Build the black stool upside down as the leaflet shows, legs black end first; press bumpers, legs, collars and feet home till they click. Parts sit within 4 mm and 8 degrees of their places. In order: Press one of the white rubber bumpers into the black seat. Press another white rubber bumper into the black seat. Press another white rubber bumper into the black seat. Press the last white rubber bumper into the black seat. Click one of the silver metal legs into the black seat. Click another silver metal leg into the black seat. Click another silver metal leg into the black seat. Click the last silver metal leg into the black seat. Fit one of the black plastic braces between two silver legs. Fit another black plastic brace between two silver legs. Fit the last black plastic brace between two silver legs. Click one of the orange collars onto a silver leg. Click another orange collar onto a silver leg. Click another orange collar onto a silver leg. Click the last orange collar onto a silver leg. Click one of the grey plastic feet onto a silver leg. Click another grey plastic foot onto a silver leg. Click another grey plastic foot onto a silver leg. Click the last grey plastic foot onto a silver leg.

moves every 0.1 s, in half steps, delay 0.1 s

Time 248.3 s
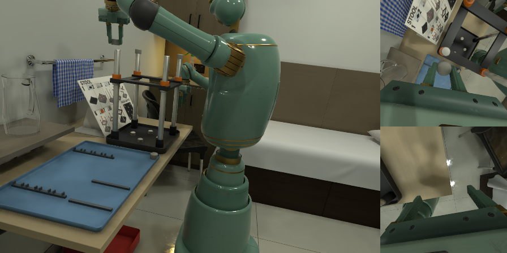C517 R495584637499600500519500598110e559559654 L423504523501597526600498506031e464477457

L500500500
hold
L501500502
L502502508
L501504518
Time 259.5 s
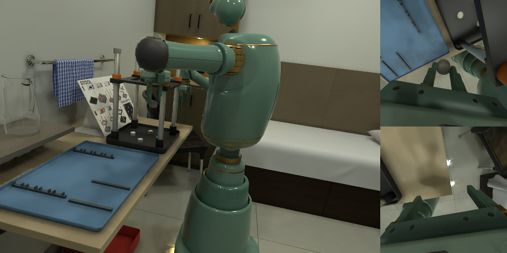C517 R495584637499600500519500598110e559559654 L470553499503600499578499562031e475503428

L489394504500508500500
L489392504500508500500
L490392503499508498500
L489394502499508498500
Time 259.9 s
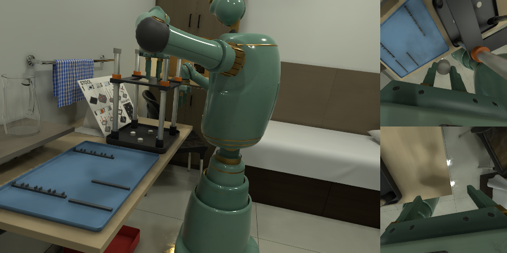C517 R495584637499600500519500598110e559559654 L468530499502600499582499557031e474491431

L490394503498508501500
L495402508498508501500
L504416514500510500500
L525444527500516500500
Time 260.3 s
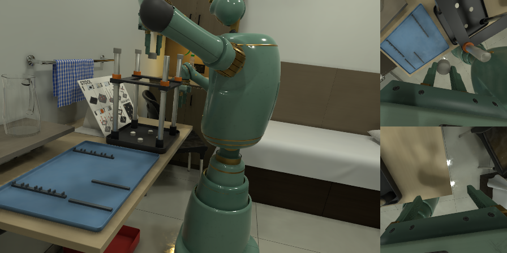C517 R495584637499600500519500598110e559559654 L465507500502600498585499552031e476477435

L544474539500520500500
L554498544500522500500
L556512543502522499500
L543512533502516499500
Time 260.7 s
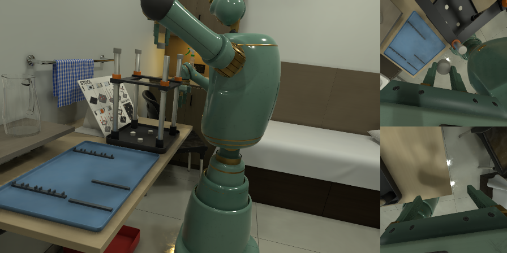C517 R495584637499600500519500598110e559559654 L473500508501600498592500540031e473471442

L526506520502508499500
L511502507501504497500
hold
L500500500
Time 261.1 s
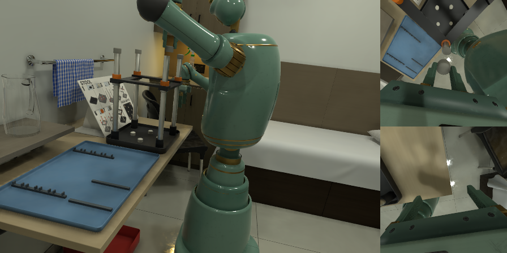C517 R495584637499600500519500598110e559559654 L480502513502600498595499532031e470471447

hold
L501500502
L498502508
L494504517
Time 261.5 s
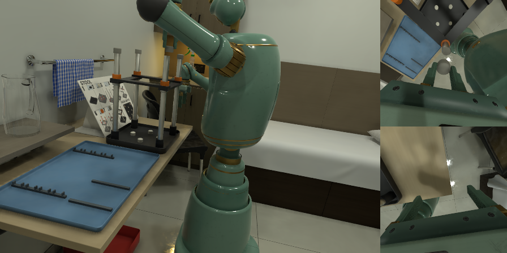C517 R495584637499600500519500598110e559559654 L480502513502600498595498532031e470472447

L491508528501498502500
L490510534
L493512527
L496514516
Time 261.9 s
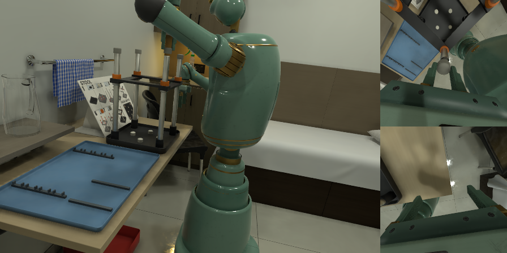C517 R495584637499600500519500598110e559559654 L477504519502600498595499533031e468472453

L499514505
L500512500
L500510500
L500508500
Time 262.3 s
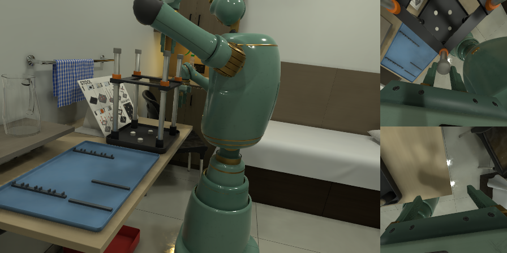C517 R495584637499600500519500598110e559559654 L477507521502600499595499533031e466473454

hold
hold
hold
L500504500
L500508500
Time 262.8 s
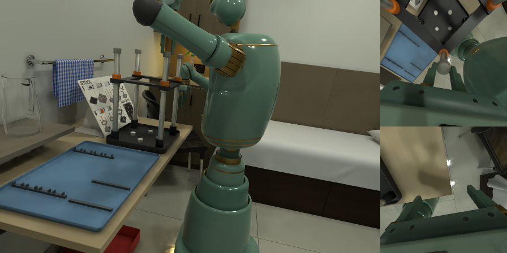C517 R495584637499600500519500598110e559559654 L477508521502600499595499533031e466474454

L500512500
L500514500
L500516500
L500520500
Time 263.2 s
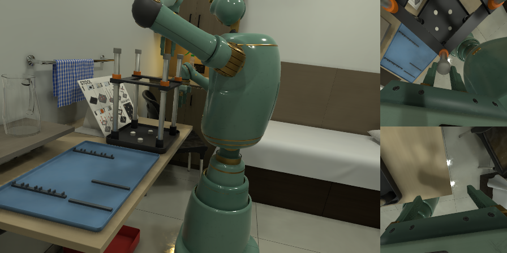C517 R495584637499600500519500598110e559559654 L477510521502600499594499533031e465475454

L498524501
L498526501500500500500
hold
hold
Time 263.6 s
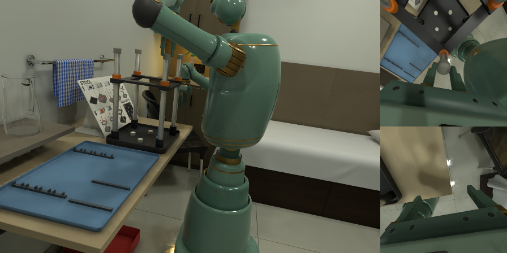C517 R495584637499600500519500598110e559559654 L477510521501600499594499533031e465476454

L497516499
L499506498
L500498500
L500494500
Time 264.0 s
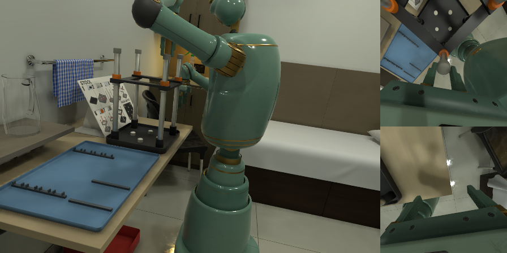C517 R495584637499600500519500598110e559559654 L477510521501600499594499533031e465476454

L500492500
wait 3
L501496502
L501498502500500500518
L501500502
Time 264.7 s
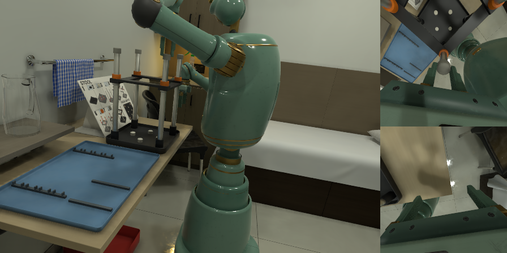C517 R495584637499600500519500598110e559559654 L477510521501600499594499533032e465476454

hold
hold
L501500497
L501492497
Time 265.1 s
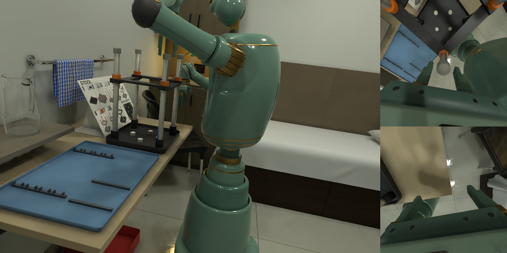C517 R495584637499600500519500598110e559559654 L477510521501600499594499533049e465476454

L502482496500500500540
L504466488500500500540
L503452477500500500540
L498452457500500500520
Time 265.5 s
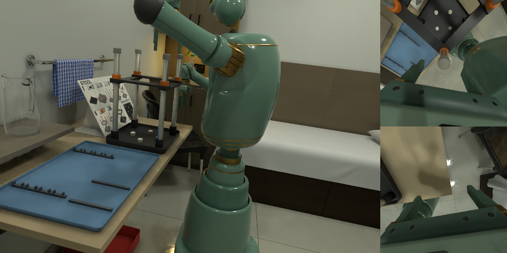C517 R495584637499600500519500598110e559559654 L477504519501600499595499533089e467473453

L490462436
L481478418
L474492406498500501500
L471498405
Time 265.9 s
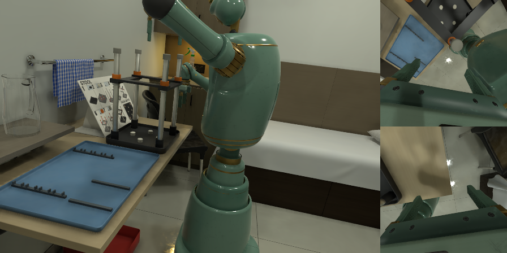C517 R495584637499600500519500598110e559559654 L474497504502600500595498533110e475470441

L474498413
L479500433
L487500459
L493500481496498500500
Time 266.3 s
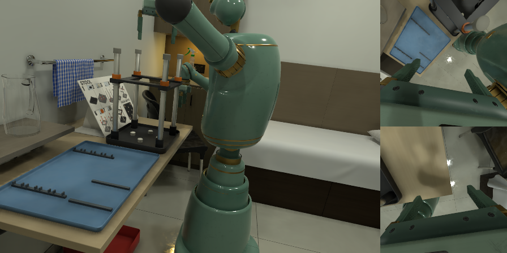C517 R495584637499600500519500598110e559559654 L470497487502600500595498532110e486473426

hold
hold
hold
hold
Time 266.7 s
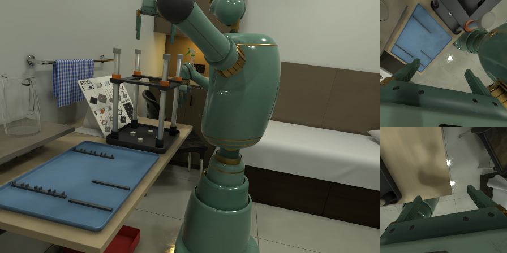C517 R495584637499600500519500598110e559559654 L469497486502600499594499533110e488472425

hold
hold
hold
hold
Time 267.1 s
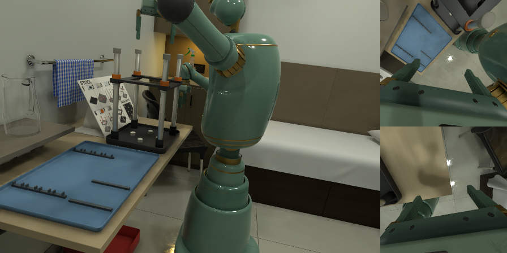C517 R495584637499600500519500598110e559559654 L469497486502600498594499533110e488472425

hold
hold
hold
hold
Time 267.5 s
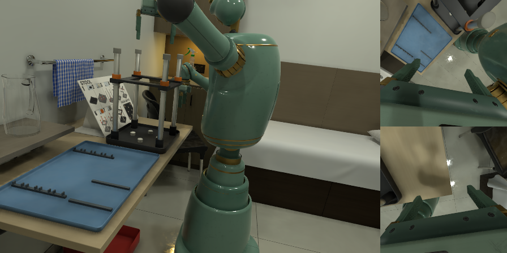C517 R495584637499600500519500598110e559559654 L469498486502600498594499533110e488472425

done
